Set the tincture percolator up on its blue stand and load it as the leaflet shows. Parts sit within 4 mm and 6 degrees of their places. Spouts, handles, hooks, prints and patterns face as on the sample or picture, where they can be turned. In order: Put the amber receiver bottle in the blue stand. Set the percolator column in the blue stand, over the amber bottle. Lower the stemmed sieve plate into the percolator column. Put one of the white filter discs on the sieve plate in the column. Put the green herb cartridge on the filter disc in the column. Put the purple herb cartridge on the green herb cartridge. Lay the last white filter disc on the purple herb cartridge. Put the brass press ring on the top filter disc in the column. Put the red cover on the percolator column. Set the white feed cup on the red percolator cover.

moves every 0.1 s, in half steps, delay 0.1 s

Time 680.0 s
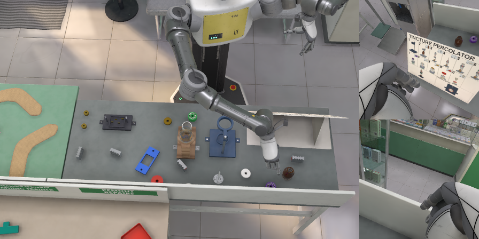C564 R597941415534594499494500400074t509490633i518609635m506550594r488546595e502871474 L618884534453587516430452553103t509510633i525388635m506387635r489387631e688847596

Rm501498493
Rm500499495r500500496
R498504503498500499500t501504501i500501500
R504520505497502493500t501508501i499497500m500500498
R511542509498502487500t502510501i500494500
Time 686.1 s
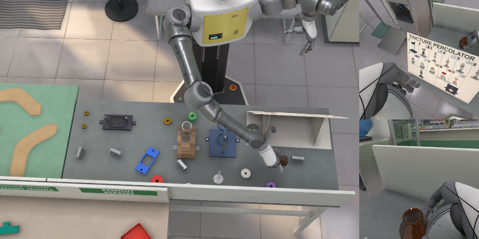C564 R612980427561579509514500401029t514519624i517580623m507548568r489545561e509896476 L618884534453587516430452553103t509510633i525388635m506387635r489387631e688847595

R494412430498520499500t500515497
R491410431498520499500t500515497
R487410433500520500500t500515497
R481410436500520500500t500515497
R474410439498520499500t500515497
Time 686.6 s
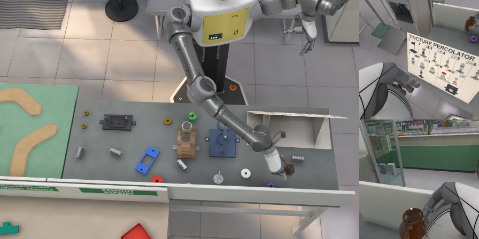C564 R611957408561579498496501400029t514519624i517580623m507549568r489547560e512886476 L618884534453587516430452553103t509510633i525388635m506387635r489387631e688847595

R467410444498520499500t500515497
R451416453498518499500t500515497
R438424467500518500500t500515497i502487497
R424438486500518500500t500515497
R418454508500516500500t500515496
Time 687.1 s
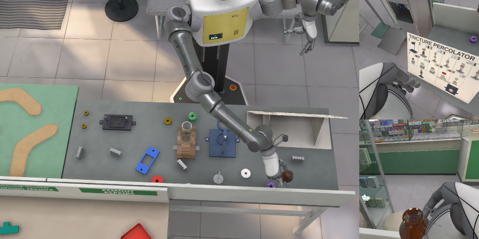C564 R602936393560579487479500402029t514519624i517580623m507549568r489547560e508875475 L619884534453587516430452553103t509510633i525388635m506387635r489387631e688847595

R407472529500516500500t500515496
R402486545499516502500t500514496i502486496
R400498555500516500500t500514497
R403508562502516501500t500514497
R404516568502516501500t500514497e436460512
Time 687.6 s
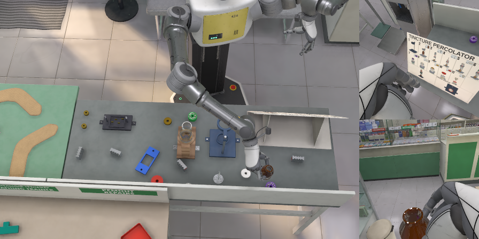C564 R579930399558578477464499407029t514519623i517580624m507549568r489547560e489857475 L618884534453587516430452553103t509510633i525388635m506387635r489387631e688847596

R408520572502516501500t500514497e440470513
R411524575502516501500t500514497
R415528577503514502500t500514497
R417532578503514502500t500514497
R420534580502514501500t500514497
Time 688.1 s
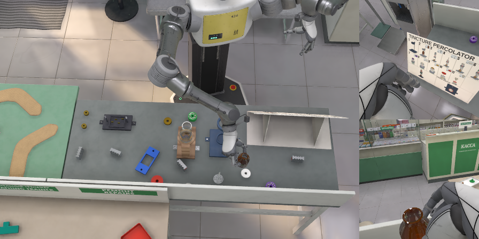C564 R555935416555578470452500413029t514519623i517580624m507549568r489547560e471850478 L618884534453587516430452553103t509510633i525388635m506387635r489387631e688847596

R423536582502514501500t500514497e463506507
R425536583502514501500t500514497
R428538585501514503500t500514497
R432542587502514501500t500514497
R436544588502514501500t500514497
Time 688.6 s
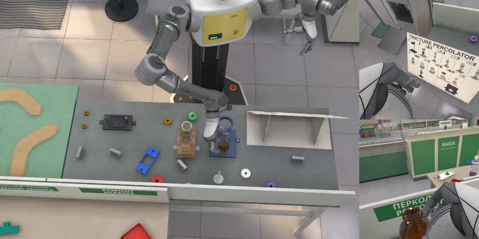C564 R535943436550578463441500419029t514519623i517580624m507549568r489547560e459851480 L618884534453587516430452553103t509510633i525388635m506387635r489387631e688847596

R440546590500512500500t500514497e487532494
R447548594500512500500t500514497
R458550599502512501500t499514497
R475554597502512501500t499514497
R492558596502512501500t499514497
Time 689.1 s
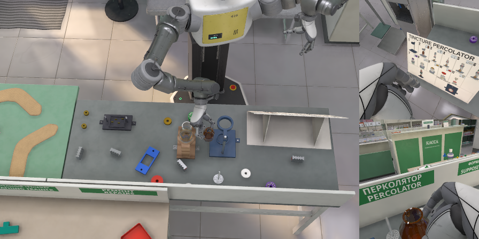C564 R520955458546578458432500427029t514519623i517580624m507549568r489547560e456861479 L618884534453587516430452553103t509510633i525388635m506387635r489387631e688847596

R518562584500512500500t499514497e584594467
R539562569500510500500t499514497e622574470
R561566542502510501500t499514497e652550479
R573566519502510501500t499514497e651534492
R574568494500508500500t499514497e611542503
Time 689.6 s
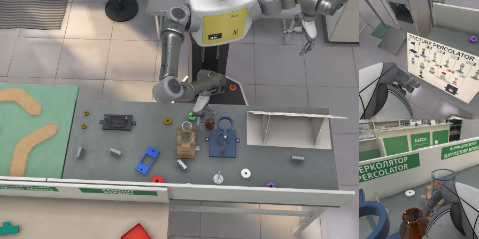C564 R526971476541578454425500434029t514519623i517580624m507549568r489547560e480880472 L618884534453587516430453553103t509510633i525388635m506387635r489387631e688847595

R566566477500508500500t499514497e569550507
R546556472502506501500t499514497
R527540475502504501500t499514497
R512518484501502498500t499514497
Rt499514497
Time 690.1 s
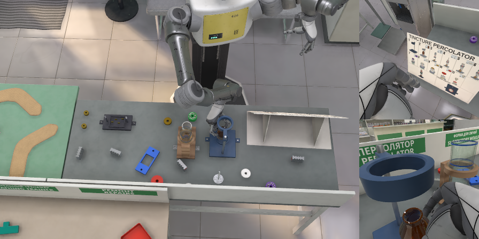C564 R541987471537579451420500439029t514519623i517580624m507549568r489547560e499891473 L618884534453587516430452553103t509510633i525388635m506387635r489387631e688847595

Rt499514497
Rt499514497
R499498502t499514497
R500502500497500498500t499514497
R500506500495500497500t499514497
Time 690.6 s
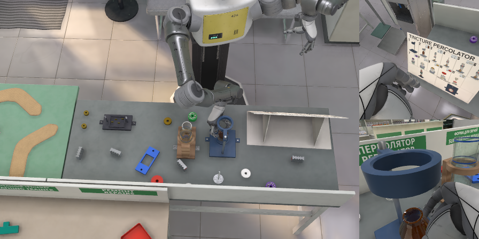C564 R542987471538579451420500439029t514519623i517580624m507549568r489547560e499891473 L618884534453587516430452553103t509510633i525388635m506387635r489387631e688847596

R499512502495500497500t499514497
R498516503t499514497
R498520503t499514497
R497518501t499511498i502489497
R497512501t500504499i501496499
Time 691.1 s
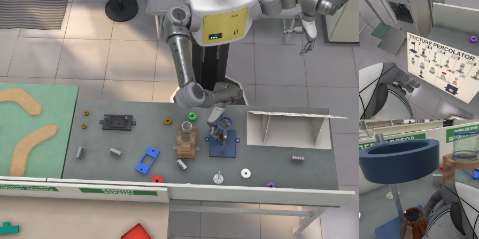C564 R542992471539577449420500439029t514519623i517580624m507549568r489547560e500896474 L618884534453587516430452553103t509510633i525388635m506387635r489387631e688847595

Rt500500501i500501500
Rt500500501
Rt500500501
Rt500500501i500501500
Rt499497504i499503502
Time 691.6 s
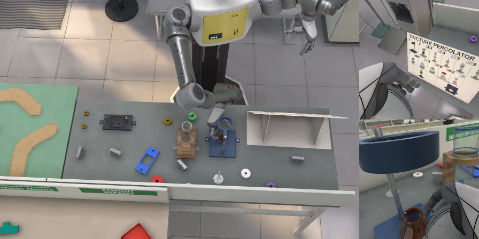C564 R542993471539577449420500439032t514517624i517582624m507549568r489547560e500897474 L618884534453587516430452553103t509510633i525388635m506387635r489387631e688847595

Rt498492507i500506506m500499503r500499503
Rt499493505i500507506m500498507r500497507
Rt499496501i500504504m500498508r500497507
R496496502i500501501m500499507r500498507
R492482509m500500505
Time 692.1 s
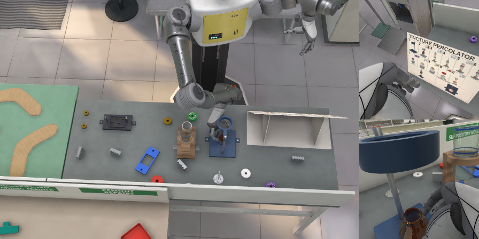C564 R542993470539577449420500439042t512510630i516590630m507547574r489544566e500897474 L618884534453587516430452553103t509510633i525388635m506387635r489387631e688847595

R486468519t500502499r500500503
R480456525m500500502e502466497
R478450528e518448497
R478448528e522446499
R478446528501498503500t500499502i500501502e504456500
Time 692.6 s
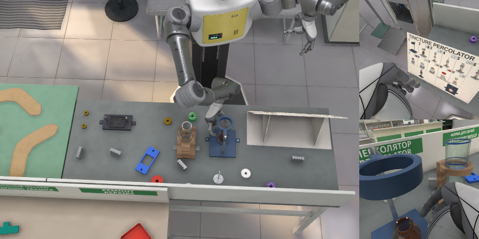C564 R538985475539577449421500439040t513512629i516590630m507547580r489544571e501889473 L618884534453587516430452553103t509510633i525388635m506387635r489387631e688847595

R470438526506494509500t499497503i500503503e483442497 Le500494500
R461428521513492513500e467414496
R453420508518490516500
R446412492520488517500
R438412478518488516500
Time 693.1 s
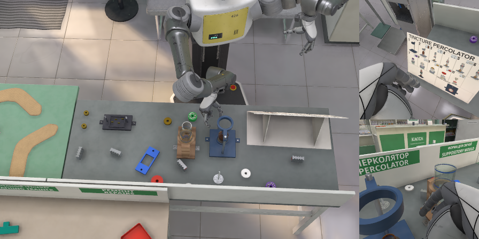C564 R530968480535583457424499435044t512509632i516593633m507547580r489544571e496871473 L618884534453587516430452553103t509510633i525388635m506387635r489387631e688847596

R434418471517490515500
R429426466513492513500
R424436463513492510500
R418454458509494508500e380430560
R411472457507496507500e390454559
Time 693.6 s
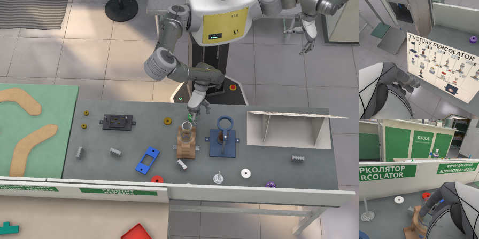C564 R513948473527592472430499428044t512509632i516593633m507547580r489544571e467841483 L618884534453587516430452553103t509510633i525388635m506387635r489387631e688847596

R414490456506498506500e396486551
R424500460502498504500e394516542
R445512471e416538526
R468516480500500500500e446540511
R485512491e475526503
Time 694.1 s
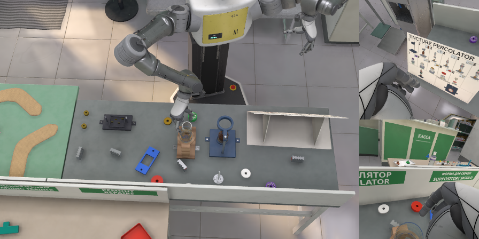C564 R493946463525594477433500426044t512509632i516593633m507547580r489544571e439839495 L618884534453587516430452553103t509510633i525388635m506387635r489387631e688847596

R497504498
R501500503
hold
hold
hold
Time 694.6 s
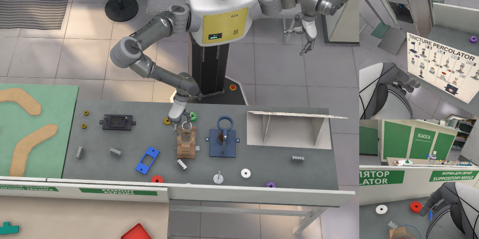C564 R492948461524594478432500426044t512509632i516593633m507547580r489544571e436842495 L618884534453587516430452553103t509510633i525388635m506387635r489387631e688847596

hold
hold
R502500501
hold
hold
hold
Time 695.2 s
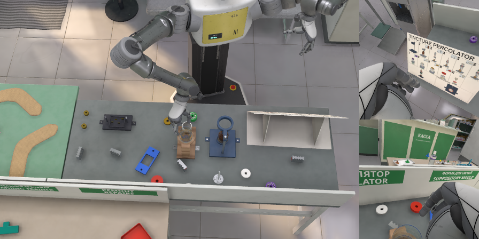C564 R492948461524594478432500426044t512509632i516593633m507547580r489544571e436842495 L618884534453587516430452553103t509510633i525388635m506387635r489387631e688847596

R501514503
R504530500
R508540498
R510542495
R509536494
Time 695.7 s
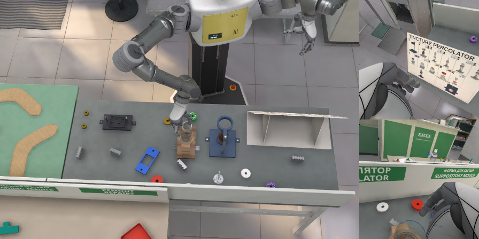C564 R493954461524594478432500426044t512509632i516593633m507547580r489544571e439846491 L618884534453587516430453553103t509510633i525388635m506387635r489387631e688847596

R506526494t501502497i500498498
R501512498500500500500t501506494i500495495
Ri500495495
Rt501505495i500495495
Rt500501500i500495495
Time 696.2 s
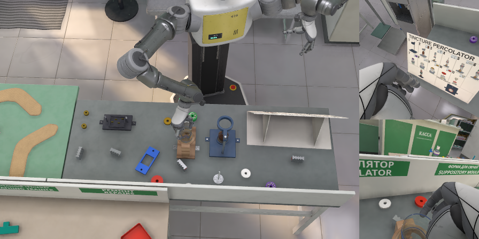C564 R495960459524594478432500426037t513514627i516588629m507547580r489544571e442850488 L618884534453587516430452553103t509510633i525388635m506387635r489387631e688847596

Rt500501501i500498500
Rt500507501i501494501m500500498r500500499
Rt501514499i502490501m500500496r500500497
Rt501515498i502487498
Rt500514497i501486497m500500497r500500497
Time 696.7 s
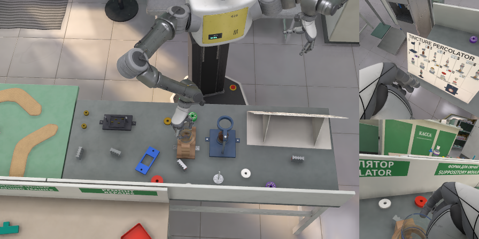C564 R495960459524594478432500426034t514516627i517585628m507547578r489544570e442850488 L618884534453587516430452553103t509510633i525388635m506387635r489387631e688847596

Rt500513497m500500497r500500497
R499496502t500513498m500500497r500500497
R498480503t501513498m500500497r500501497
R498460503t500513498m500500497r500501497
R500444504t500513497m500500497r500501497e490458524
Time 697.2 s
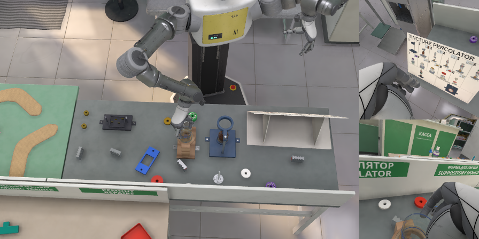C564 R494957459524594478432500426034t514516627i516585627m507547572r489544564e442849488 L618884534453587516430452553103t509510633i525388635m506387635r489387631e688847596

R501436503t500513497m500500497r500501497
R501432503t500513498m500501497
R499430502500498500500t500513498r500501499
R501422503500496500500t500513498m500501499r500501499
R504410505500494500500t500513498m500501499e473454551
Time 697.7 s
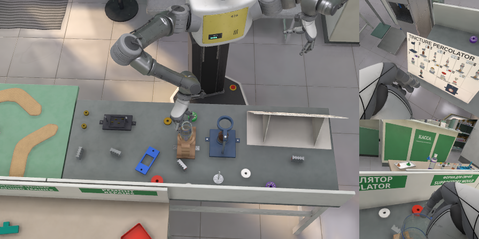C564 R495941459524594478433500426034t514516626i516585627m507548568r489546561e436839496 L618884534453587516430452553103t509510633i525388635m506387635r489387631e688847596

R515402509500492500500t500513498e480450551
R528400515500492500500t500513498i502487497
R551410520500490500500t500513498
R570424520500486500500t500514498
R584438519502482501500t500514498e554460493
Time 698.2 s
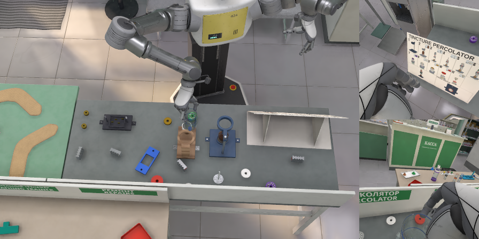C564 R503917463526594480439500421034t514516626i516585627m507549567r489546560e432827508 L618884534453587516430453553103t509510633i525388635m506387635r489387631e688847596

R594448519500482500500t500514498e565460486
R599456519500480500500t500514498e570466482
R598464521501478498500t500514497e568474481
R592474519501476498500t500514497e563480482
R584486517499478497500t500513498e559488480
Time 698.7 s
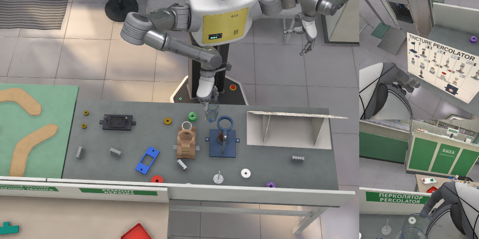C564 R528906468528595485454500411034t514516626i516585627m507549567r489546560e448817505 L618884534453587516430452553103t509510633i525388635m506387635r489387631e688847596

R566506511499480497500t500513498e552500476
R548528506501482498500t500513498e541512471
R529550502500480500500t500513498e530526467
R517566503499478497500t500514498e519536465
R506562501499480497500t500514498
